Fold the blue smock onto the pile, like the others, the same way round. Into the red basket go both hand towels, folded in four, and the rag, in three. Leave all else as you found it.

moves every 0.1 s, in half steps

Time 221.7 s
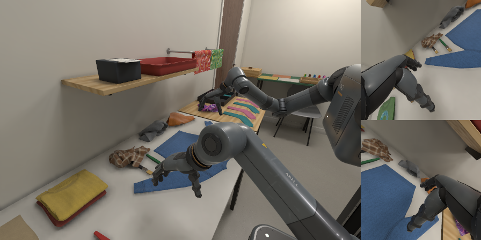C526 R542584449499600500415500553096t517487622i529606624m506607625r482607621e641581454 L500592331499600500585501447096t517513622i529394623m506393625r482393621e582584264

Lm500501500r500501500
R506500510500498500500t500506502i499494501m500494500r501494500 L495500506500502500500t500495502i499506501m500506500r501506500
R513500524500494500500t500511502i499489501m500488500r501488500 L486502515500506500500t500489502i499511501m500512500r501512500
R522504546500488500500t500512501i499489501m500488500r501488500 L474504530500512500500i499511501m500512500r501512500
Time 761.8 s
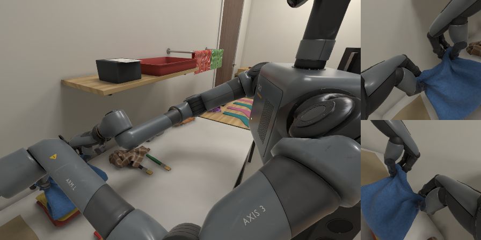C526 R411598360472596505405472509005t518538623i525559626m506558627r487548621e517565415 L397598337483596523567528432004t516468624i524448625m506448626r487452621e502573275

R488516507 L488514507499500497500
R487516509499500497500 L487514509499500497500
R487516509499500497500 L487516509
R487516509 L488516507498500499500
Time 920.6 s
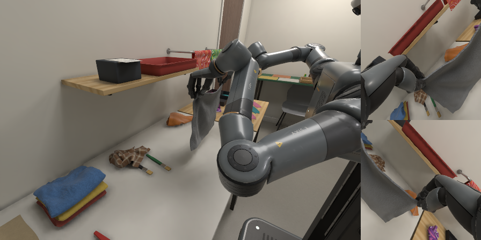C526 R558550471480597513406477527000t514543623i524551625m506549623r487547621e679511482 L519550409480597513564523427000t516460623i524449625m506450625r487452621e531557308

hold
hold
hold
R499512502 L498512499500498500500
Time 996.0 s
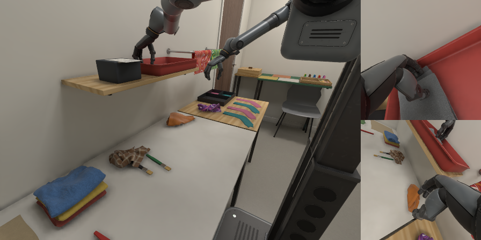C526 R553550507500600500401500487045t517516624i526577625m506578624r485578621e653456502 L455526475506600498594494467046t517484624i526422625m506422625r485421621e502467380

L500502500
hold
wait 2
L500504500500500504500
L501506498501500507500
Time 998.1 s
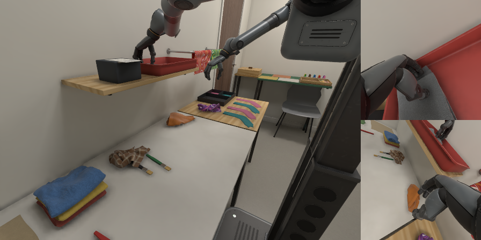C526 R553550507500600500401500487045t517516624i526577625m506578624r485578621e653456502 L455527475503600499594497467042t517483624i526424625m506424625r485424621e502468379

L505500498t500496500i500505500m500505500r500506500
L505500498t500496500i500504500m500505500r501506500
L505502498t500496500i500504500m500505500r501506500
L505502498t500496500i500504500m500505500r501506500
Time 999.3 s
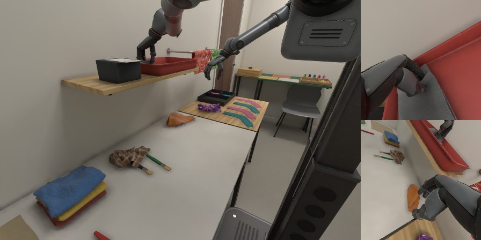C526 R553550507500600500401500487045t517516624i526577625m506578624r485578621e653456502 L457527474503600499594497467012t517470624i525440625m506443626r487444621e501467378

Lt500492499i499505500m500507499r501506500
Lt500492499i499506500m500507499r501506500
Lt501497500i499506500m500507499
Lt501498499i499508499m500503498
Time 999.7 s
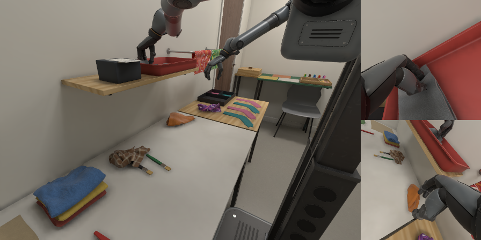C526 R553550507500600500401500487045t517516624i526577625m506578624r485578621e653456502 L457526474503600499594497467006t516469625i524444626m506447627r487451622e501467378

Lt501495499m500504498
Lt502478493i499511495m500508496
Lt505463485i499518491m500513494
Lt507454475i498524486m500516491
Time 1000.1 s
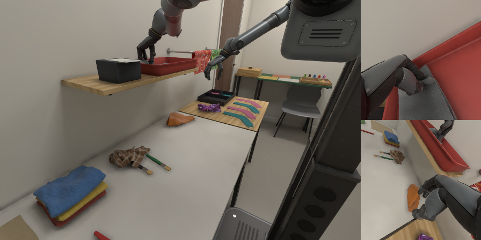C526 R553550507500600500401500487045t517516624i526577625m506578624r485578621e653456502 L457527474503600499594497467002t516466624i524447625m506448626r487452621e501467378

Lt507456476
Li498525487
hold
hold
L500496500501500503500
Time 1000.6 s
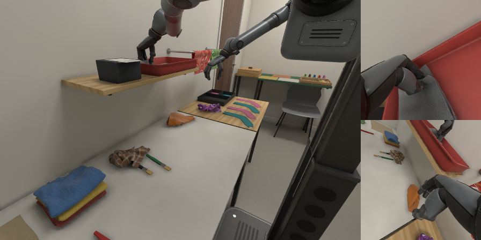C526 R553550507500600500401500487045t517516624i526577625m506578624r485578621e653456502 L457527474502600499594497467001t516464624i524446625m506448626r487452621e501467378

L500492500503500504500
L498490499502500505500
L498488499502500505500e496488498
L497488501502500505500
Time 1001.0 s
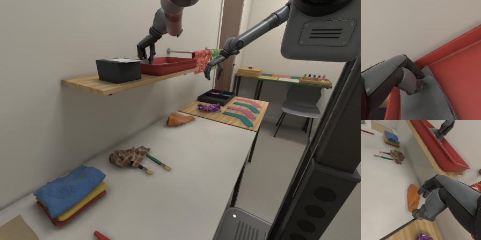C526 R553550507500600500401500487045t517516624i526577625m506578624r485578621e653456502 L457524474499600500595502467001t516464624i524446625m506448626r487452621e501466377

L497488501502500505500
L497490501504500506500
L495490502505500509500
L493494501504500511500i498526486
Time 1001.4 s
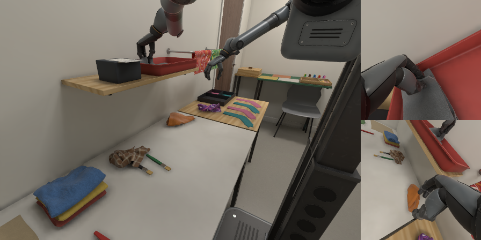C526 R553550507500600500401500487045t517516624i526577625m506578624r485578621e653456502 L455522475493600503594508467001t516464624i524446625m506448626r487452621e500465376

L493494501504500511500
L492496503502502510500
L490498502503502508500
L492498503503500508500
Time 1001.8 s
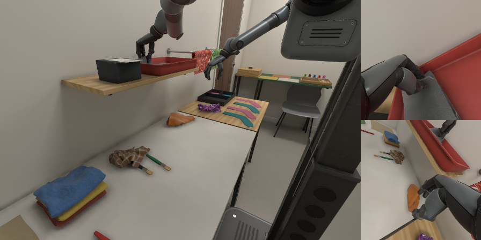C526 R553550507500600500401500487045t517516624i526577625m506578624r485578621e653456502 L453521476486599505593515467000t516464623i524446625m506448626r487452621e500465375

L489498504505500509500
L491500505504500511500
L490502502503500508500
L492506503503500508500
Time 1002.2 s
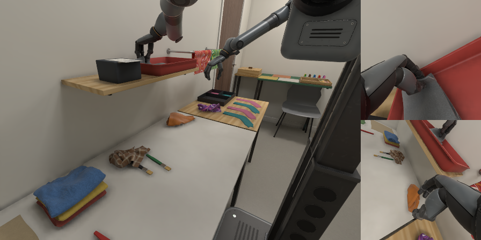C526 R553550507500600500401500487045t517516624i526577625m506578624r485578621e653455502 L451521476480598507592521468000t516464623i524446625m506448626r487452621e500466375

L493508501503500508500
L495508502502500505500
L496504500502500505500
L497502501
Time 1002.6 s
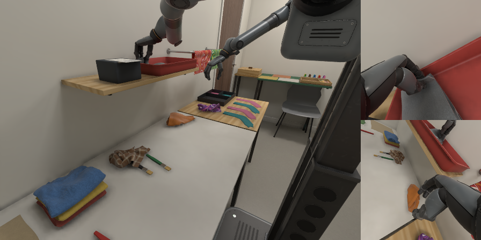C526 R553550507500600500401500487045t517516624i526577625m506578624r485578621e653455502 L450523477475597508591526468000t516464623i524446625m506448626r487452621e500468375

hold
hold
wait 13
L501496498t507459478
L501492498t505468485i499518491m500509494r500495501
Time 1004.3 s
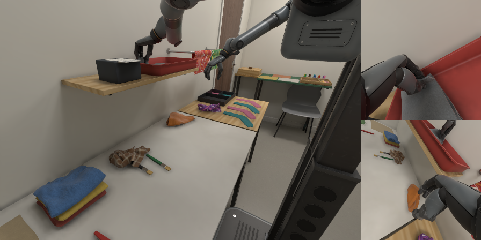C526 R553550507500600500401500487045t517516624i526577625m506578624r485578621e653456502 L450522477475597509591526468000t516464623i524446625m506448626r487452621e500468375

L501490498t502495497i501496499m500490499r499485501
L501490498500502500500t500519501i502480500m500476499r497471500
L501492498500504500500t500526500i502475499r498476500
L501492498500504500500t500527501i502477499m500483499r499486499
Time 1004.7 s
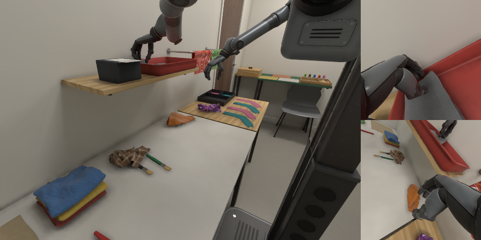C526 R553550507500600500401500487045t517516624i526577625m506578624r485578621e653456502 L450521477475597509590526466039t517481624i526425625m506426625r485425622e499467374

L503492499500504500500t500512500i501490499m500491499r499492499
L505490498500504500500t500502500i500498500e496488496
L506490496500504500500m500498500e495486493
L505486494500504500500
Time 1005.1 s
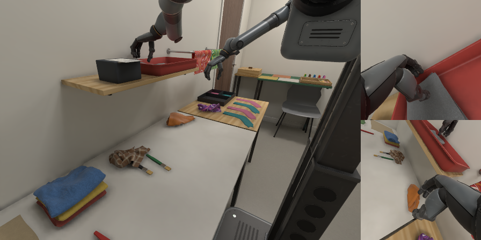C526 R553550507500600500401500487045t517516624i526577625m506578624r485578621e653456502 L451519476476597510589526464051t517487624i527420625m506419624r484420621e499465373

L507482495501504498500
L507478495501504498500
L510476494500504500500
L513472491
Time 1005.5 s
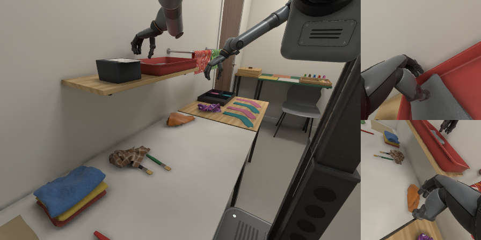C526 R553550507500600500401500487045t517516624i526577625m506578624r485578621e653456502 L453514475476597511588526461051t517487624i527420625m506419625r484420621e498462370

L517466488500504500500
L522462486
L527458482500504500500
L532460480500504500500e494472475
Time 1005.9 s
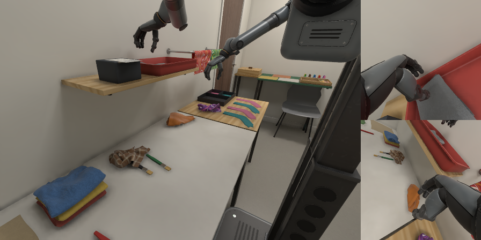C526 R553550507500600500401500487045t517516624i526577625m506578624r485578621e653456502 L458505472476596512587526459051t517487624i527420625m506419625r484420621e496458365

L530466479498504499500e496470476
L526474484498504499500
L513486491
hold
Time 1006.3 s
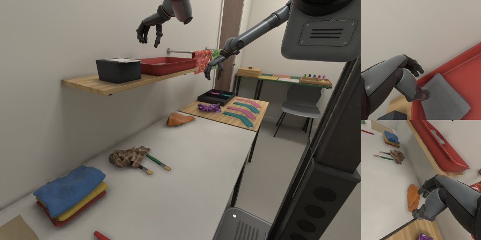C526 R553550507500600500401500487045t517516624i526577625m506578624r485578621e653456502 L463501469477597512586526457051t517487624i527420625m506419625r484420621e495454361

hold
hold
hold
L513498487500504500500
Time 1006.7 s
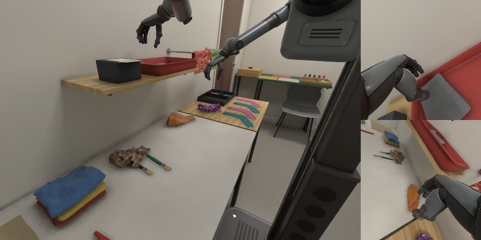C526 R553550507500600500401500487045t517516624i526577625m506578624r485578621e653456502 L463501469477597511586526456051t517487624i527420625m506419625r484420621e495454361

L528498474499512497500
L544498457497518496500
L553498446496524494500
L560498442496526494500e497486429
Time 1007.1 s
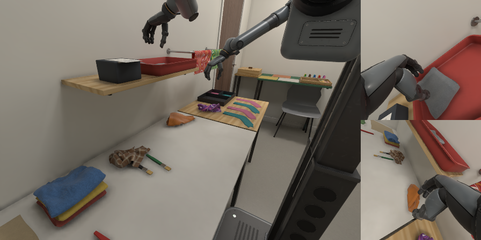C526 R553550507500600500401500487045t517516624i526577625m506578624r485578621e653456502 L473501459481597513580523444051t517487624i527420625m506419625r484420621e494453350

L560498442496526494500e501482429
L561500445496528494500e505486431
L561500448495528493500e508488435
L558504450492528494500e510488443
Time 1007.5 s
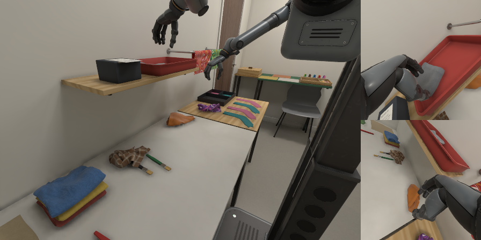C526 R553550507500600500401500487045t517516624i526577625m506578624r485578621e653456502 L486501448488598513567518428051t517487624i527420625m506419625r484420621e495450335

L553508455492528494500
L550516458490526493500
L549522459490526493500
L549532459490526493500
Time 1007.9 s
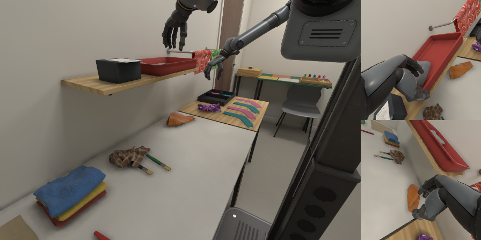C526 R553550507500600500401500487045t517516624i526577625m506578624r485578621e653456502 L497505438494599508552510415051t517487624i527420625m506419625r484420621e497449325

L548538461489526495500
L548544461489526495500
L545546464492526494500e508502475
L537540471494522495500
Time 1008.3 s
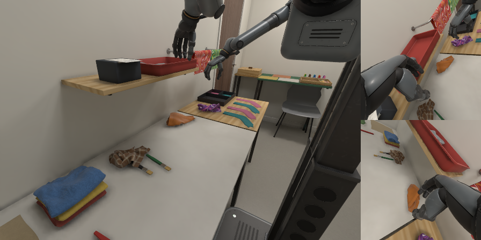C526 R553550507500600500401500487045t517516624i526577625m506578624r485578621e653456502 L507514430499600502535503406051t517487624i527420625m506419625r484420621e499450319

L526528479495516497500
L514516489496508498500
hold
L500500500
hold
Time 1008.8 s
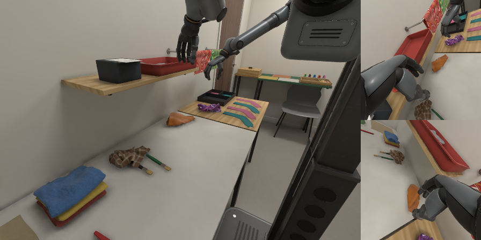C526 R553550507500600500401500487045t517516624i526577625m506578624r485578621e653456502 L510517428500600500530500405051t517487624i527420625m506419625r484420621e499450317

hold
R500504500 L500504500
R500512500e500514500 L500512500e499512502
R500524500e500524500 L500522500e500522500
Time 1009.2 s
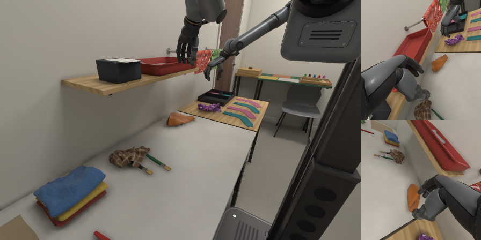C526 R553552507500600500401500487045t517516624i526577625m506578624r485578621e653457502 L510519428500600500530500405051t517487624i527420625m506419625r484420621e499451317

R500532500e500532500 L500532500e500532500
R500538500e500536500 L500538500e500536500
R501546498e497544501 L500546500e499542502
R501548498e497546501 L500548500e499546502
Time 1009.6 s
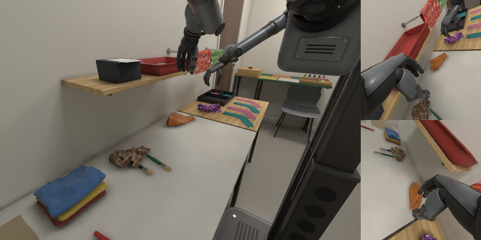C526 R553561507500600500401500487045t517516624i526577625m506578624r485578621e652465502 L510528428500600500530500405051t517487624i527420625m506419625r484420621e499459317

R500546500e499544502 L500546500e500546500
R500542500e500542500 L500542500e500542500
R498538499e500542500 L500538500e500540500
R500540500e500540500 L500540500e500540500
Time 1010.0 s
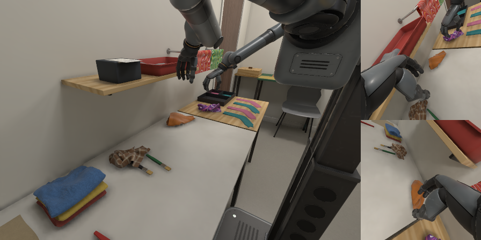C526 R553570507500600500401500487045t517516624i526577625m506578624r485578621e652474502 L510537428500600500530500405051t517487624i527420625m506419625r484420621e499469318

R500542500e500542500 L501542498e500542500
R500540500e500540500 L500540500e500540500
R501538498e500538500 L500538500e500538500
R500536500e500538500 L500536500e500538500
